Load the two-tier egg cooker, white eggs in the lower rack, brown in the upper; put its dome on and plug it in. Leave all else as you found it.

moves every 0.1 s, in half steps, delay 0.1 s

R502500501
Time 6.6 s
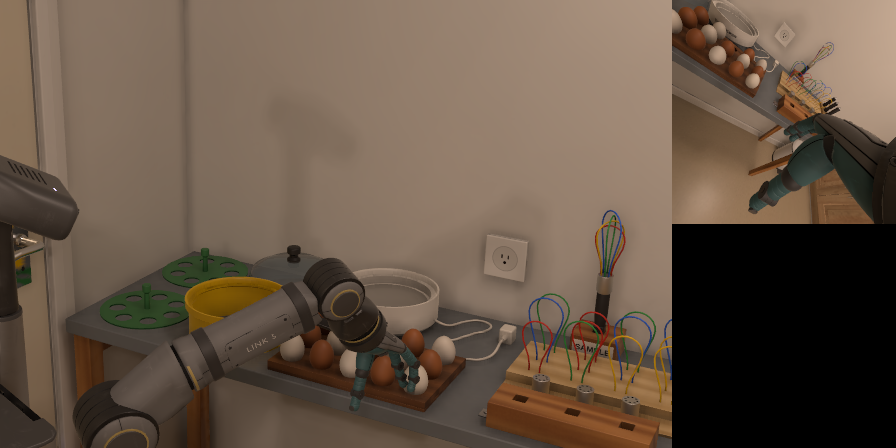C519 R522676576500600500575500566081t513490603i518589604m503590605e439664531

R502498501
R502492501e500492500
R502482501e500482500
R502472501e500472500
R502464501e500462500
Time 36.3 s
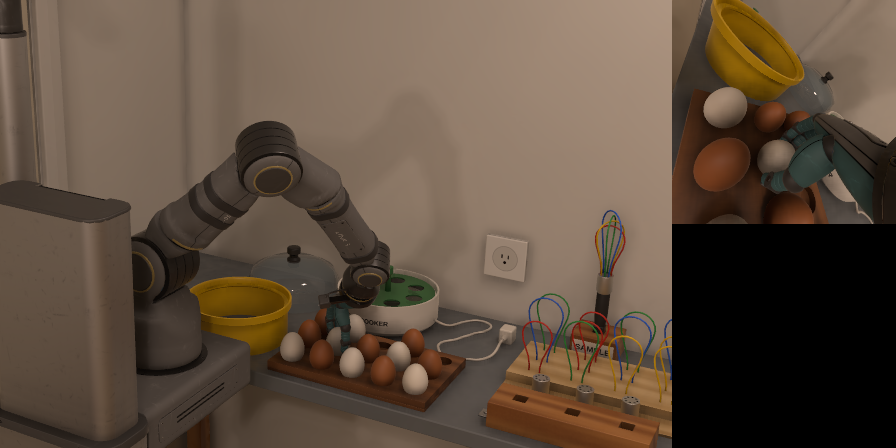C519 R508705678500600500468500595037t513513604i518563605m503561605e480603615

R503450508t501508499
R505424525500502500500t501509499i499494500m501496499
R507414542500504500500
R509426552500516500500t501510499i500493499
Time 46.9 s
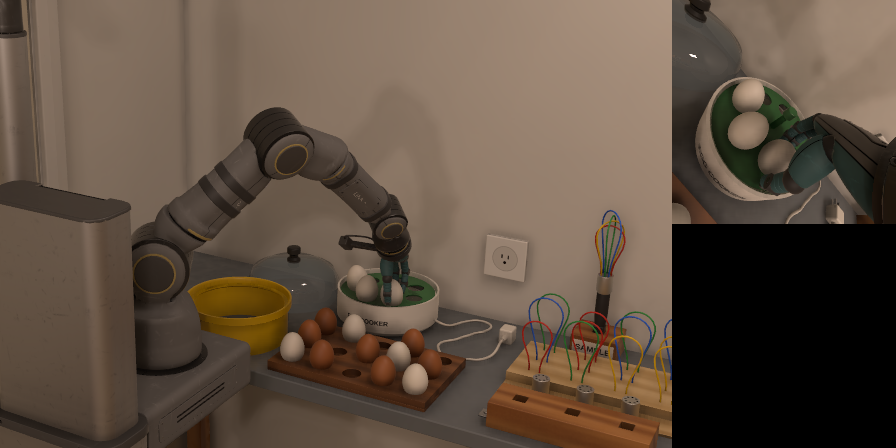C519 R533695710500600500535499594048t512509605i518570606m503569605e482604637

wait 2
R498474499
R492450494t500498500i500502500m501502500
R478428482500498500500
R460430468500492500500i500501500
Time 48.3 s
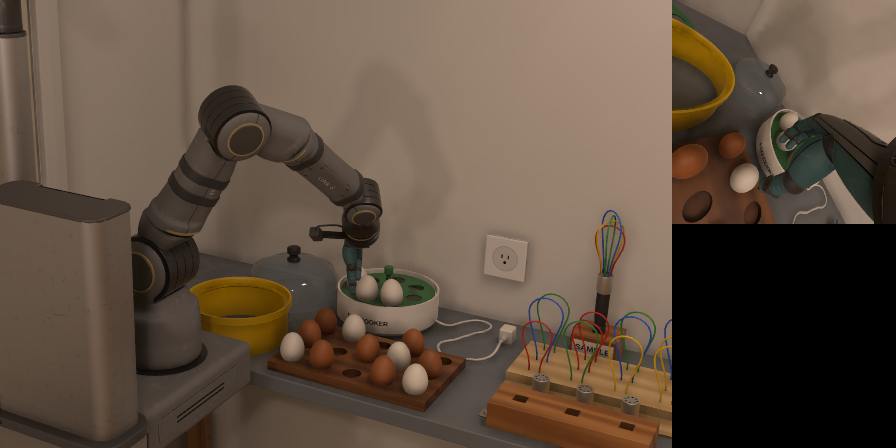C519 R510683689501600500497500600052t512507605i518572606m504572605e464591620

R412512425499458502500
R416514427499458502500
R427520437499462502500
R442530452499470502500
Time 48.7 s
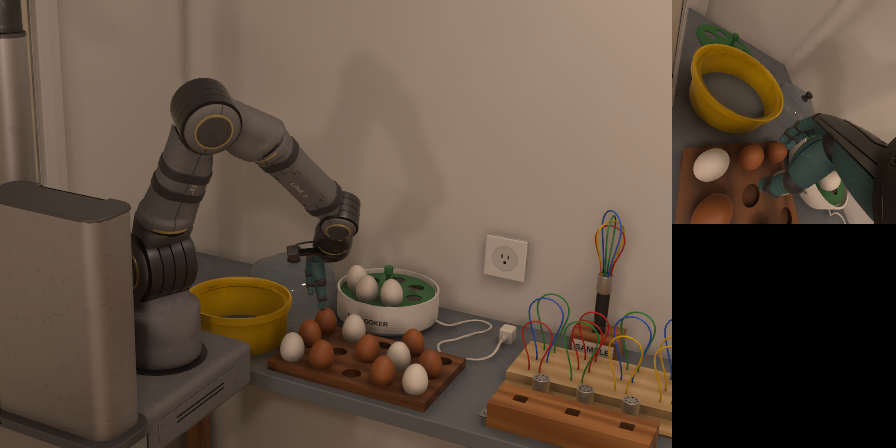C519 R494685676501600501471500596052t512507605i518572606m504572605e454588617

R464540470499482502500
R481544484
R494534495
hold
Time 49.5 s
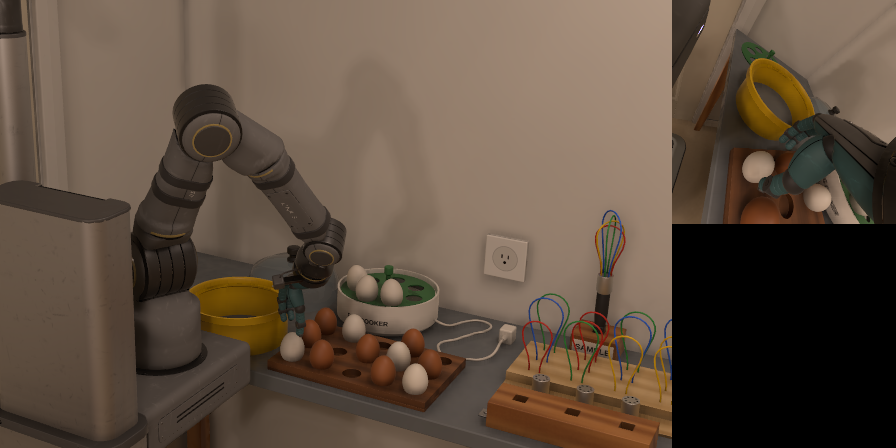C519 R488693670500600500461500592052t512507605i518572606m504572605e458591613

R502548501t500503500i500498500m500497500
R504562502t500505500i500496500m500495500
R502558501i500496500m500495500
R502538501t500505500i500495500m500495500
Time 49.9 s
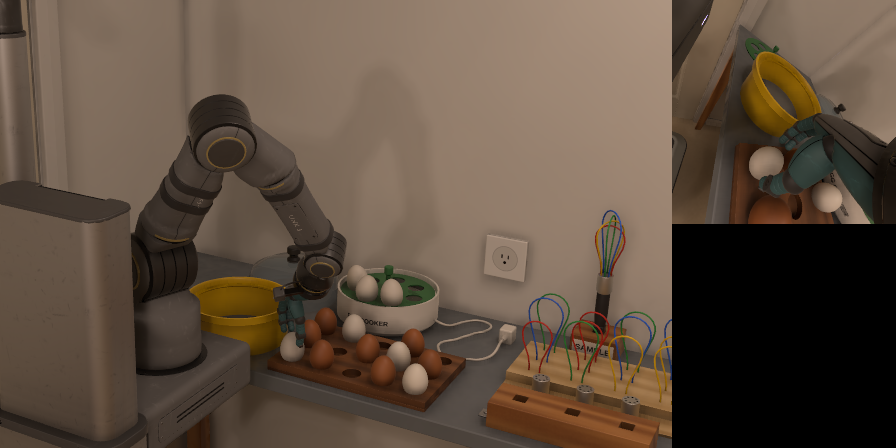C519 R488701670500600501460499592047t512510605i518569606m504568605e468596610

R500518500498500499500t500504500i500495500m500495500
Rt500504500i500495500m500495500
Rt500504500i500499500m500495500
Rt500501500i500498500m500499500
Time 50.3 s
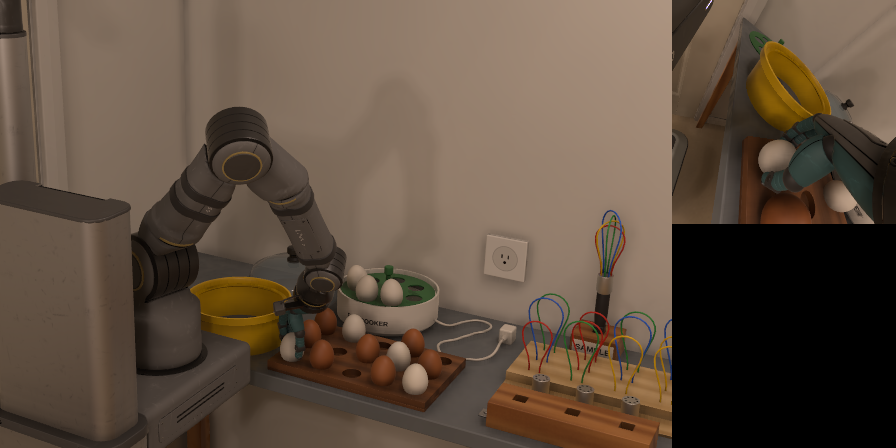C519 R488705670500600500460500592039t513513605i518565606m504563605e470597610

R502500501t500505499i500496499m500499499
Rt501509499i500493499m500498499
R502496501t501511498i499492499m500496499
R503472504t501511498i499492499m500495499
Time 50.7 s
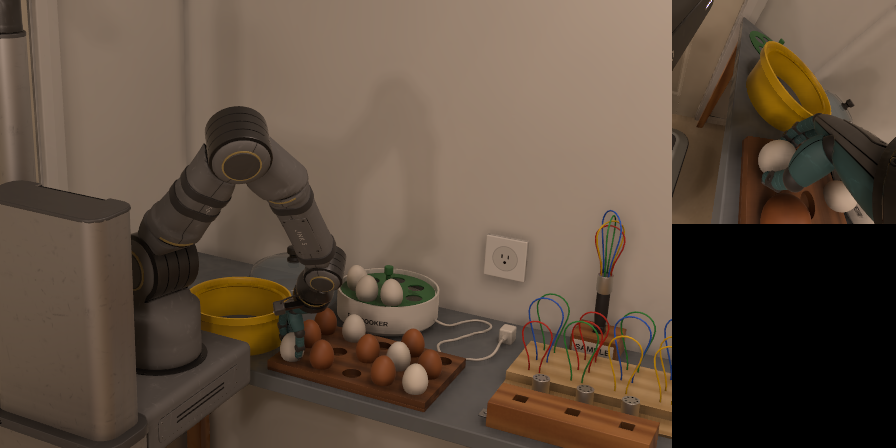C519 R488705670501600500460500592037t513514604i518565605m504563605e469597610

R507444508i499491499
R523422521500502500500
R542414535499506502500
R562428550500518500500
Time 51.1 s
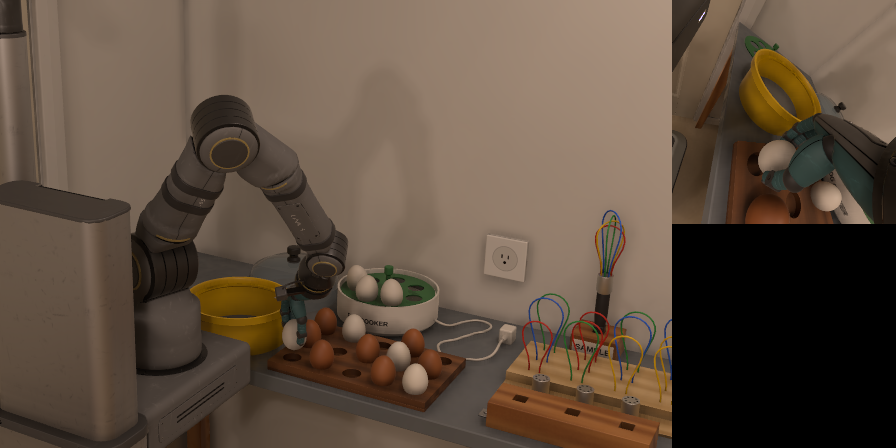C519 R490695672501600500461501592036t513514604i518564606m503562605e462592614

R574448561502530501500
R585466571502536501500
R593472577502536501500
R597474582500534500500
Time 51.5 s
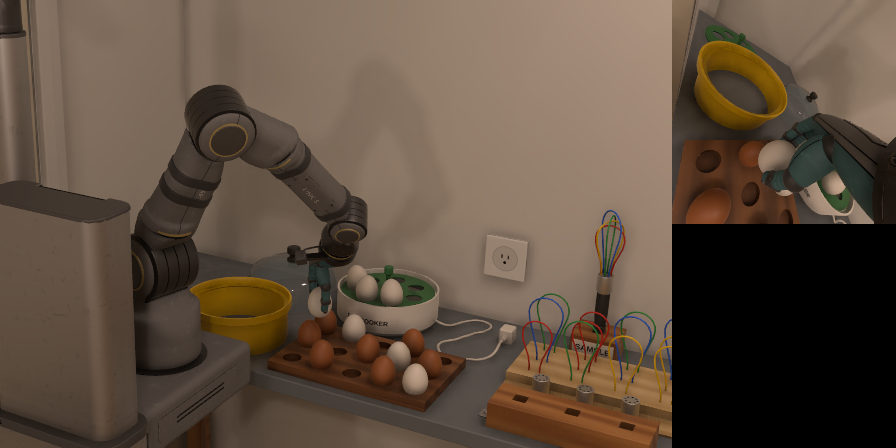C519 R503686683500600500477500597036t513514604i517564606m503562605e466593619

R600474581501536498500
R600474581501534498500
R600474581501534498500
R599474583500534500500
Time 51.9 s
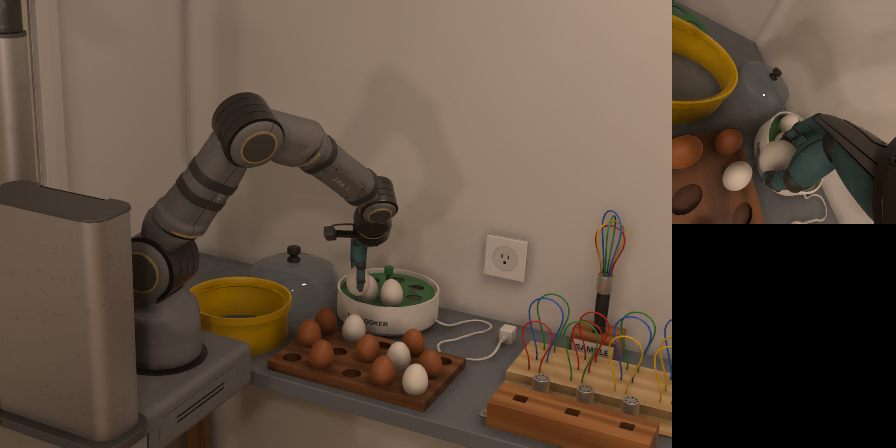C519 R521681698500600500498500600036t513514604i517564606m503562605e475597627

R597476582499536497500
R592484575499534497500
R581496566499530497500
R558518546501520498500
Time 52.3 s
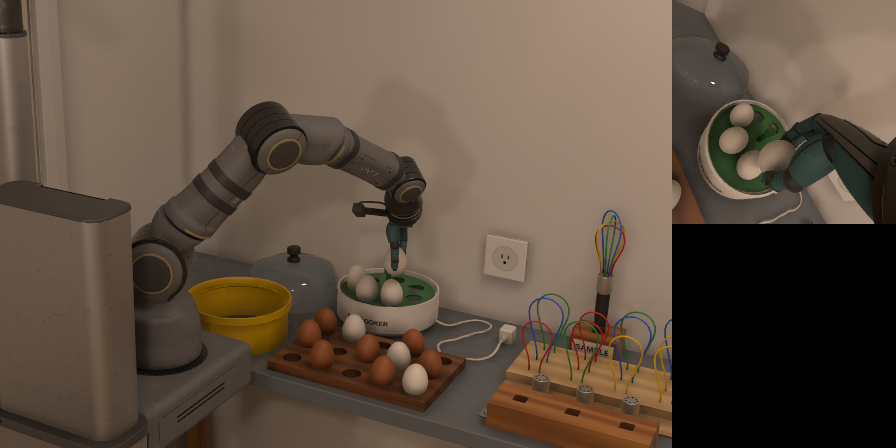C519 R538677712500600499519501598036t513514604i517564606m503562605e482604638

R534536526501512498500
R515534510
hold
R502506501t500511498m500497499
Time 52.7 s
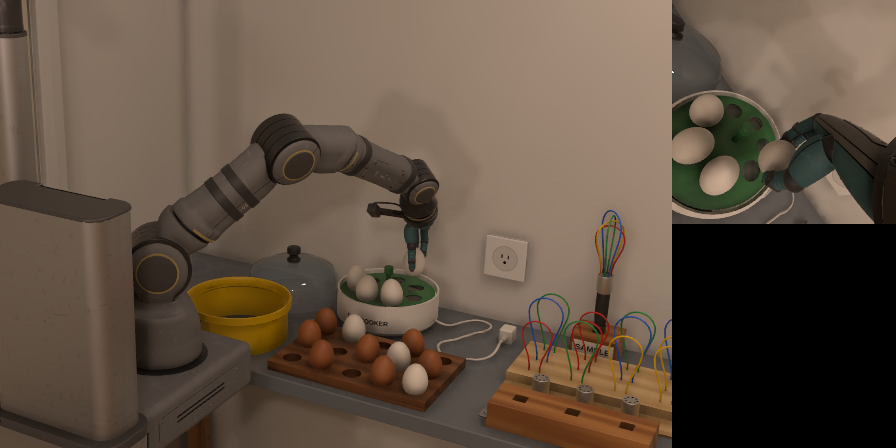C519 R544682717500600500526500596036t513514604i517564606m503562605e485608642

hold
hold
R502522496
R504542497
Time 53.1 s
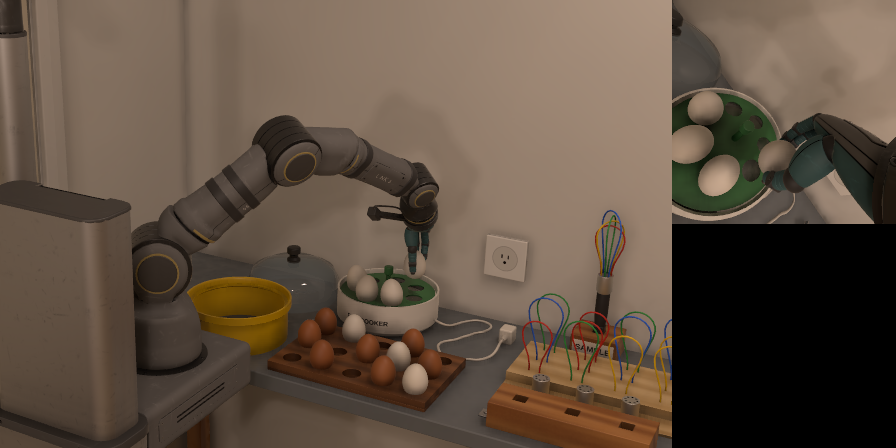C519 R544682717500600500526500596036t512514604i517564606m503562605e485608642

R504558497
R503554499
R500542500
R500526500t500509499i500494499
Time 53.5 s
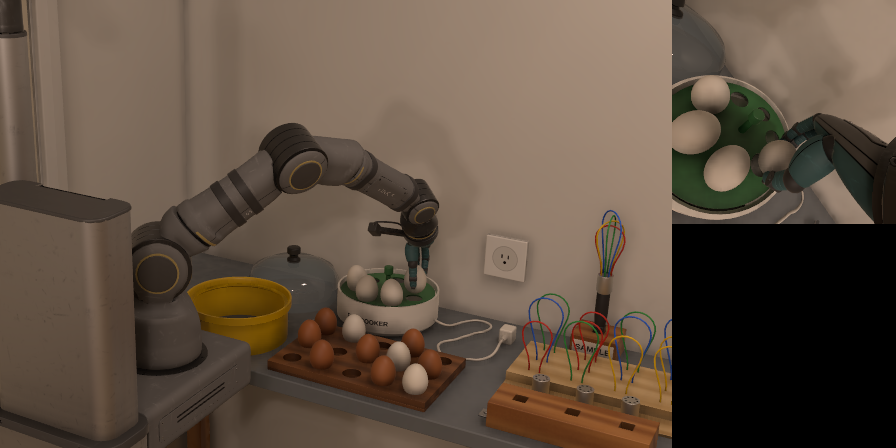C519 R545692716500600500526500596036t512514604i517564606m503562605e488612642

R500514500t500503500i500498500m500499500
Rt500499500i500501500m500501500
R500502500t500499500i500502500m500502500
Rt500498500i500502500m500502500
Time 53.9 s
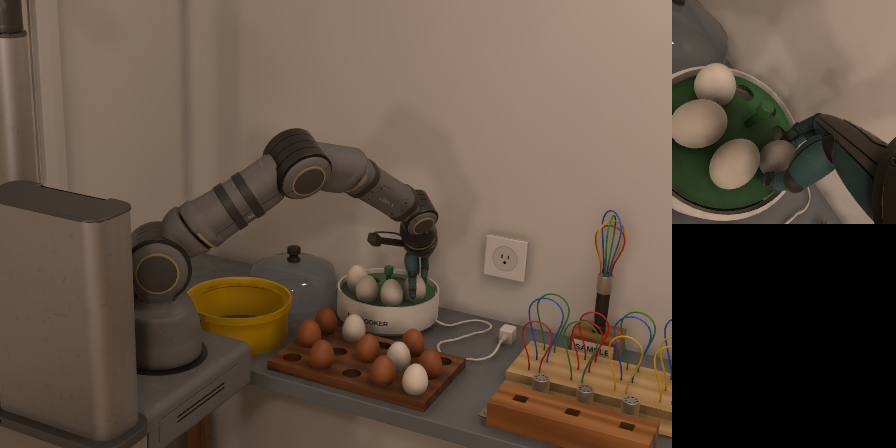C519 R545695716500600500526500596039t512513604i518565606m503563605e489613642

Rt500498500i500502500m500503500
Rt500495500i500505500m500506500
Rt500496500i500504500
hold
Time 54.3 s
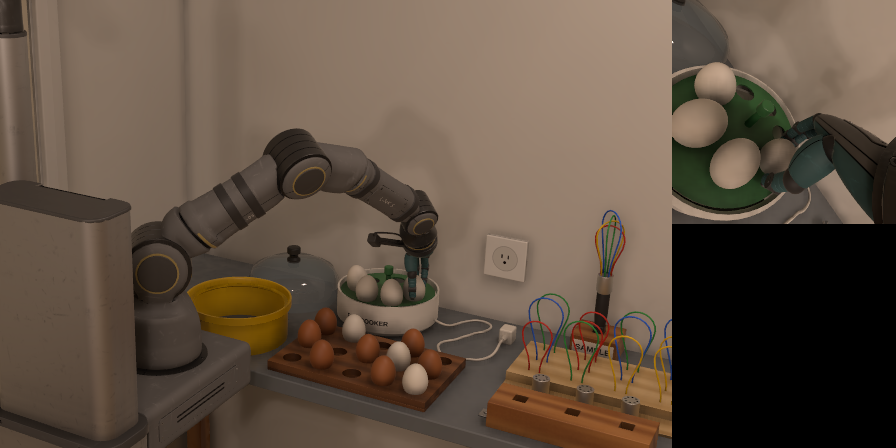C519 R544695716500600500526500596046t512510604i518569606m503568605e489613642

Rt501499500
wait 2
R496474498
R492448494t500499500i500501500m500502500
R478430482500506500500
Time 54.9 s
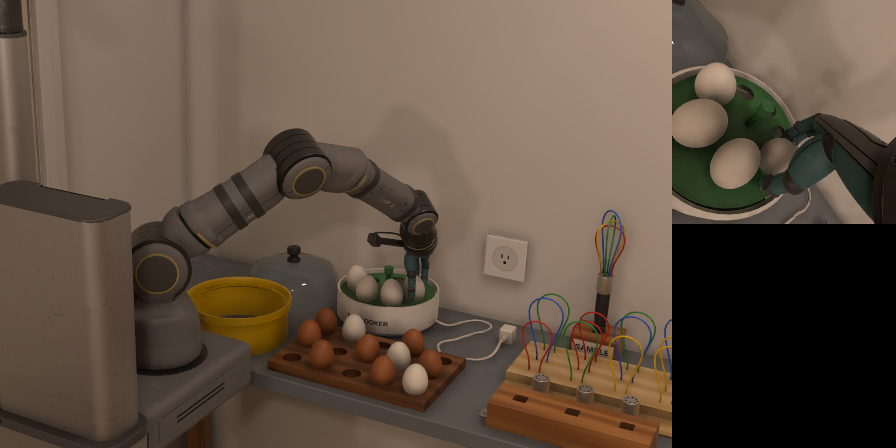C519 R544693716500600500526500596049t513508604i518570606m503570605e488611642

R464434470499514502500
R458452465499526502500
R458474465500534500500
R456496459500542500500
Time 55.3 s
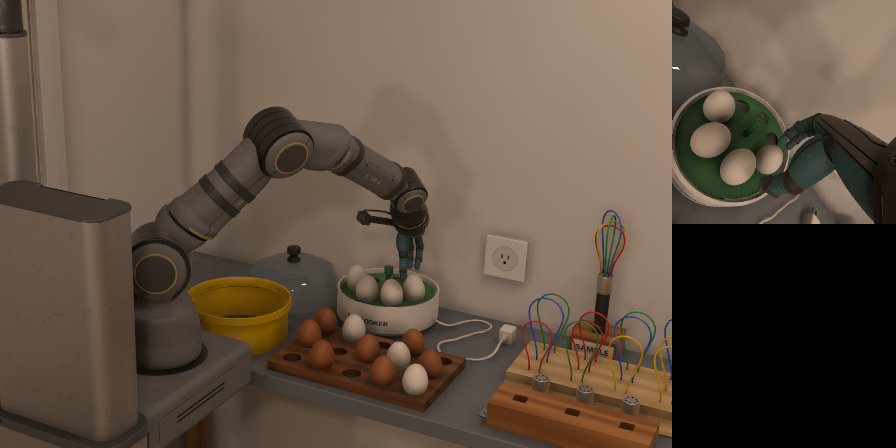C519 R538682711500600500536500593051t513508604i518571606m503572605e478600638

R448506453500544500500
R440510446499544502500
R438512445500544500500
R437512447500544500500
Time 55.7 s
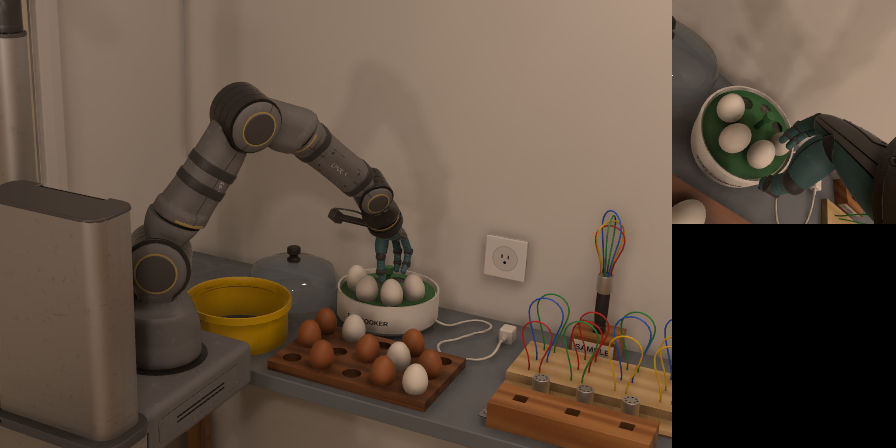C519 R529683702500600500560500580051t513507604i518571606m503572605e464591638

R439516448497542501500
R447522455497538501500
R457528462499532502500
R473538475500520500500
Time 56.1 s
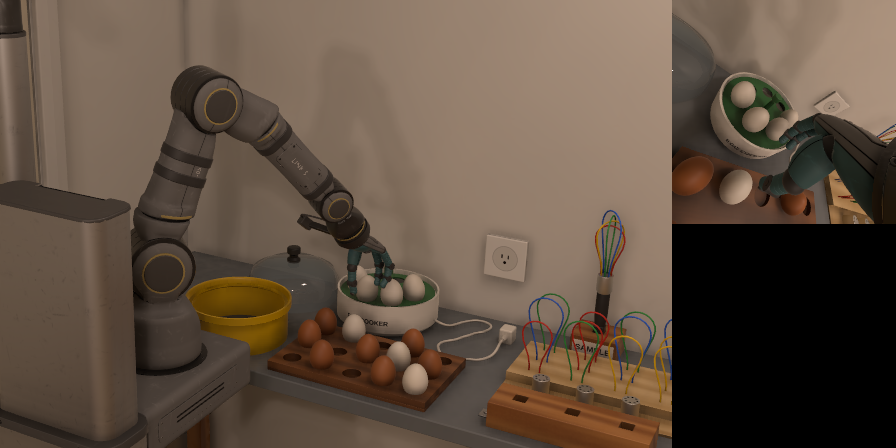C519 R518686694500600499578500563051t513507604i518571606m503572605e452587640

R483544485500510500500
R493536492
hold
hold
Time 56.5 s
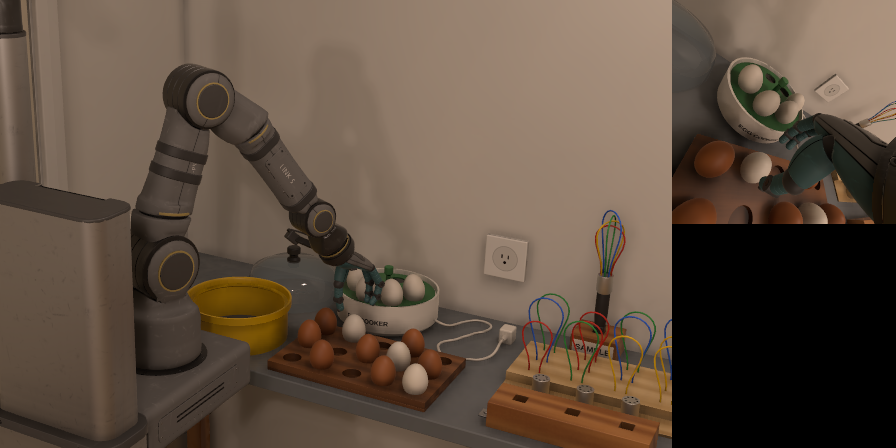C519 R515693691500600500582500557051t513507604i518571606m503572605e452588643

R502500501
hold
R502504501
R502526501
R504548502t500503500i500499500m500497500
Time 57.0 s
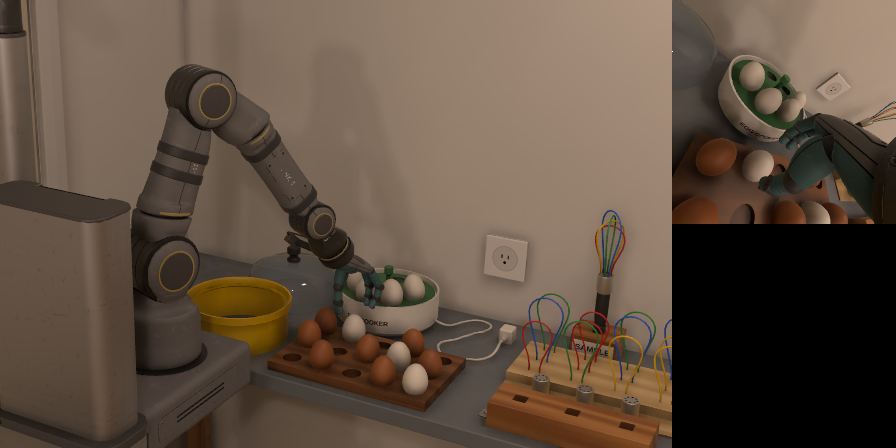C519 R515693691500600500582500557051t513507604i518571606m503572605e453588644

R504564502t500506500i500496500m500495500
R502560501
R500540500t500505500i500496500m500495500
R500518500t500504500i500495500m500495500
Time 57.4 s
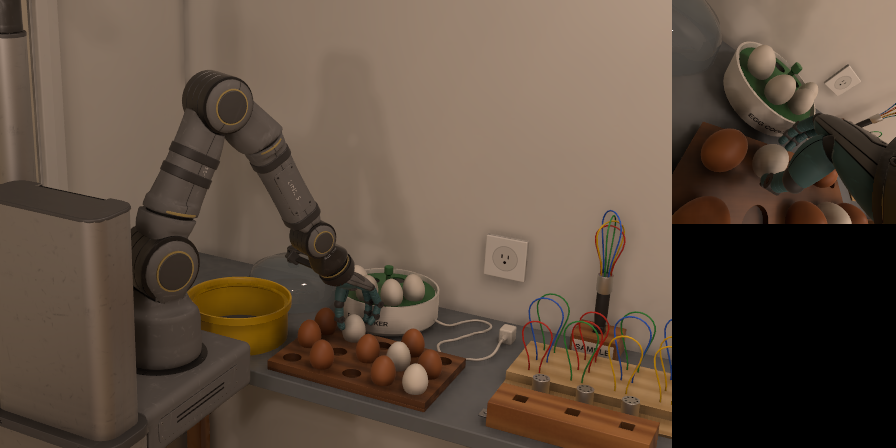C519 R515704691500600500582500557043t513512604i518568606m503567605e460592649

Rt500504500i500495500m500495500
Rt500499500i500497500m500495500
Rm501500500
Rt500504499i500496499m500500499
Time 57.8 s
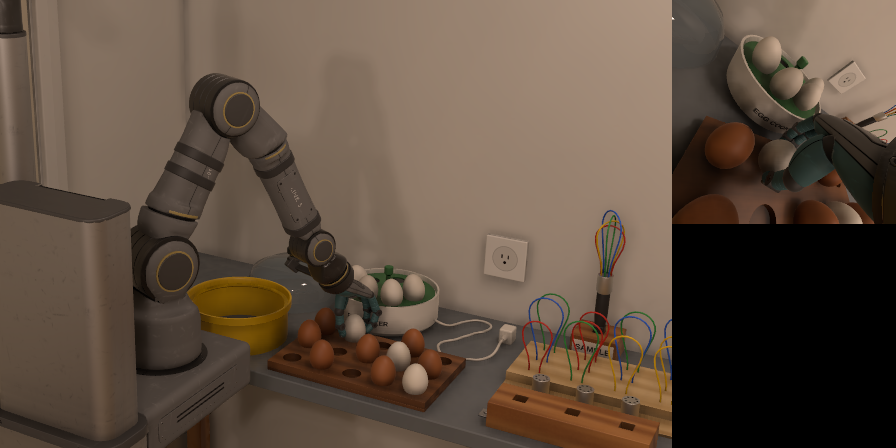C519 R515705691500600500582500557038t513513605i518565606m503563605e461592649

Rt501510499i500494499m500499500
R500496500t501513498i500493498m500497499
R501476503t501511499
R503450504t501511498i499492499m500496499
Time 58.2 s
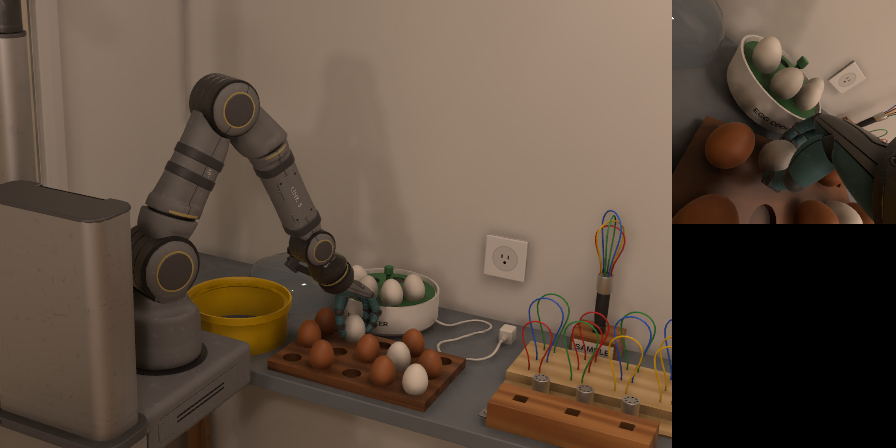C519 R515705691500600500582500557036t513515604i518564605m503563605e460592649

R504418513
R506400523
R509398543502504501500
R513412558501510503500e458492503
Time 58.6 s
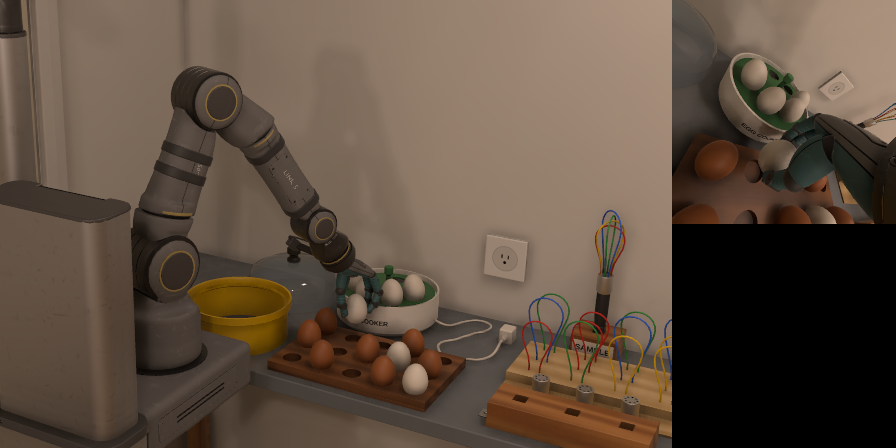C519 R516691694500600500582500557036t513515604i518564605m503562605e450588644

R515432575499522502500e473504531
R519450584498532499500e482514556
R521466599499538497500e485526582
R524476609501538498500
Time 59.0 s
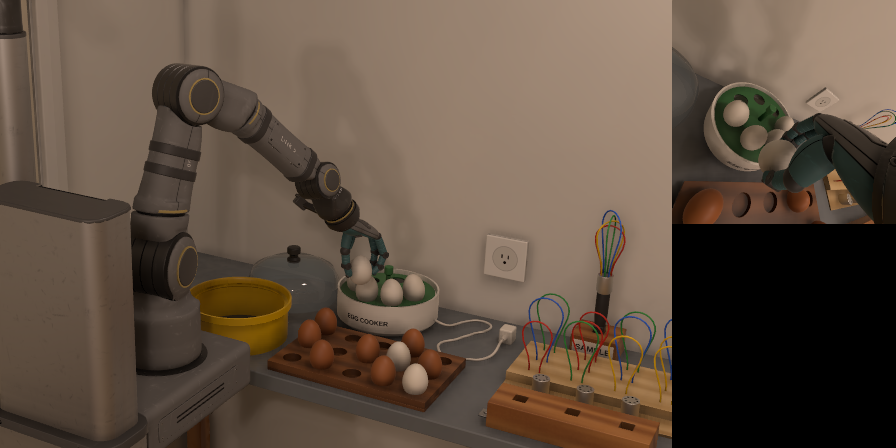C519 R519679707499600499589501545036t513515604i517564605m503562605e446589653

R525484617501536498500
R525490617500534500500
R520502605500530500500
R518514588503526499500
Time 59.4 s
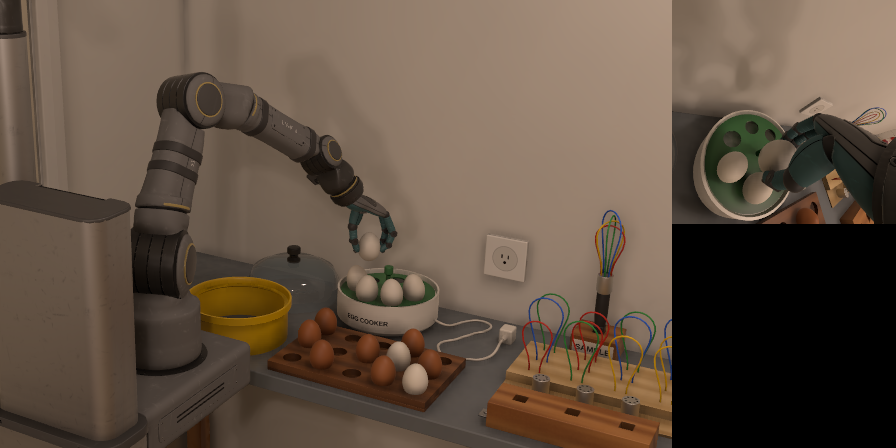C519 R523676727499600499597501524036t513515604i517564605m503562605e447599670

R511530557503516499500
R507540531
R503532511
hold
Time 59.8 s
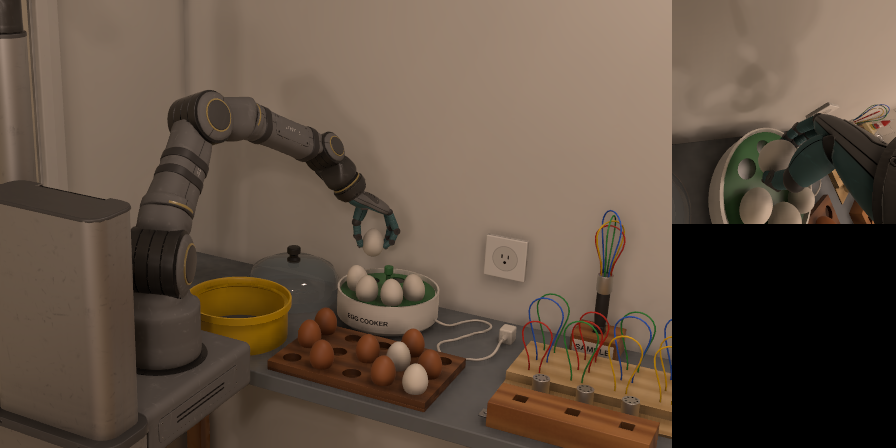C519 R525682737499600500599501515036t513515604i517564605m503562605e448607678

hold
hold
R501520498
R501542498
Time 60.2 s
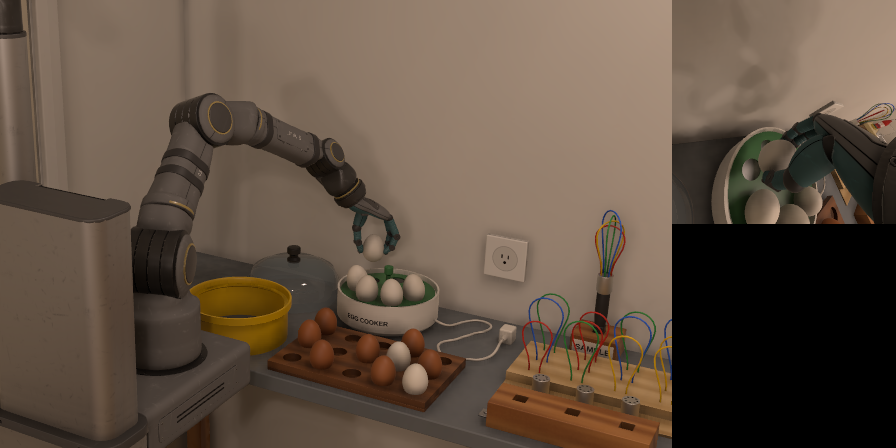C519 R525683737500600500599500515036t513515604i517564605m503562605e448607678

R501558498
R501552498
R501540498
R501526498t500508499i500494499m500498500
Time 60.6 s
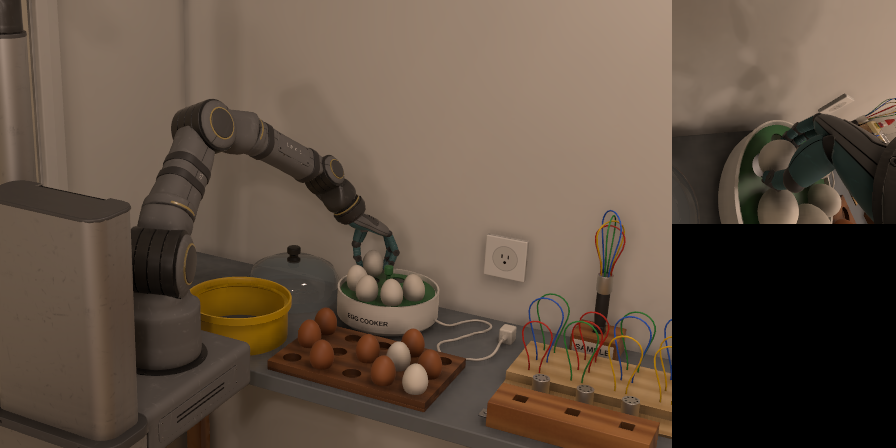C519 R525693737500600500599500515036t513515604i517564605m503562605e449611681

R501514498t500503500i500498500m500499500
R501506498t500499500i500501500m500501500
Rt500499500i500501500m500501500
Rt500498500i500502500m500502500
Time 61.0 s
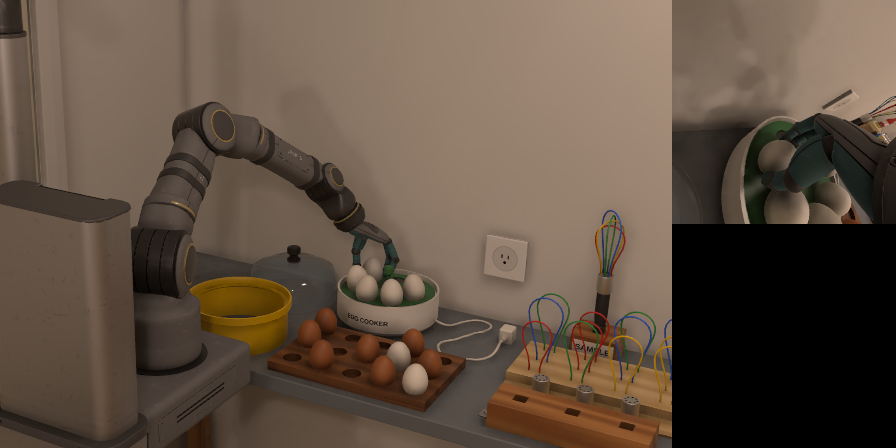C519 R525695737500600500599500515039t513513604i518565606m503564605e449612682

Rt500498500i500503500m500503500
Rt500495500i500505500m500506500
Rt500496500i500504500
hold
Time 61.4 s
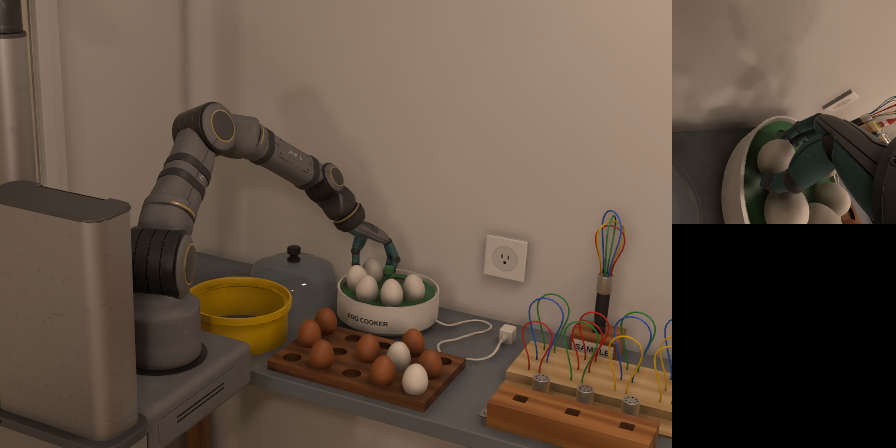C519 R525695737500600500599500515047t512509604i518570606m503569605e449612682

Rt500499500
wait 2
R501474498
R502448492
R504422471
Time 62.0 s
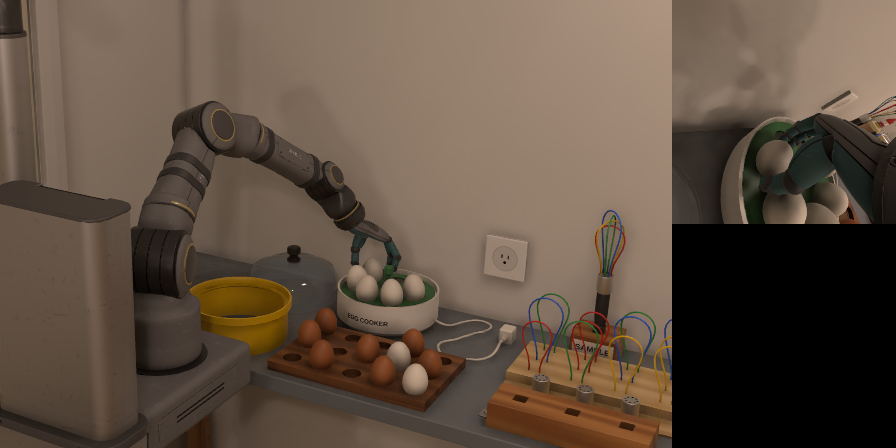C519 R525691737500600500599500515049t512508604i518570606m503570605e449610680

R507416447t500499500i500501500m501502500
R512438416500494500500
R514468395500488500500
R516498382498486499500m500501500
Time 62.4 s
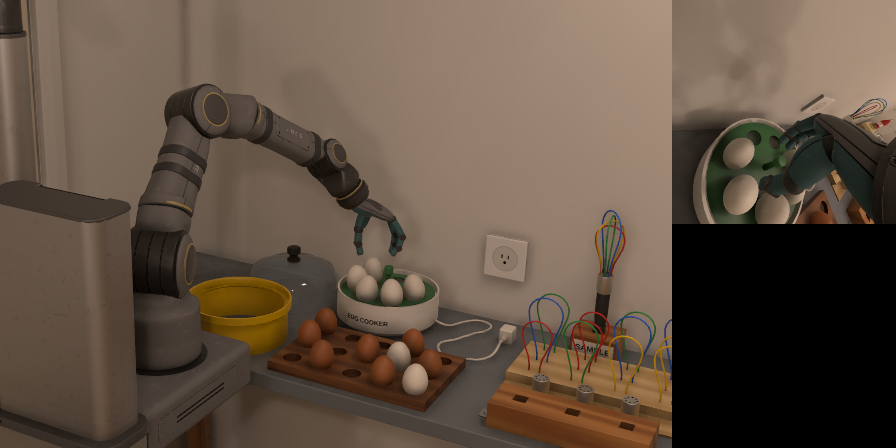C519 R526680724500600501598500518051t512508604i518571606m504571605e447599670

R517512380498488499500
R517520380500490500500
R515522379499490502500
R515522379499490502500
